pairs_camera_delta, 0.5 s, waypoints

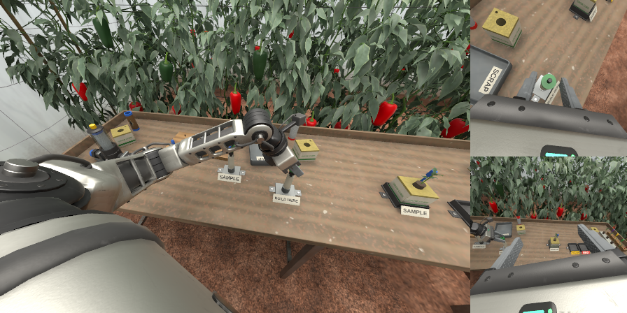R 381 13 -17, 30 -42 86, 92 -12 -38, 110. L 181 29 479, 63 46 62, 20 68 -70, 45. Base. Head 32 44. Camera 489, 0 -72 -69

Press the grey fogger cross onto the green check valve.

R: position x=+0 y=+0 z=+0 | L: position x=-53 y=-50 z=-36 rotation rx=+0.1 ry=-3.6 rz=-3.2 | base forward=+0 left=+0 turn_left=+0.0
